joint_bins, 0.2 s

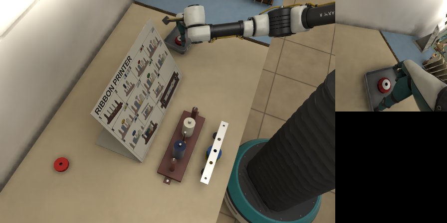R joints 16 41 60 2 -80 89, 360 -673 54, 0 0 -100, -23 -97 0, 72, tips 15 -12 123, 15 105 123, 6 44 75, -10 40 67, -21 39 60. Torso joints 436. Base. Camera 809 115 977, -23 -42 -88, -92 40 5

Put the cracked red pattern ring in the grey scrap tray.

128 128 127 128 129 128 144 128 138 129 128 113 126 128 128 128 128 128 128 128 128 128 128 128 128 128
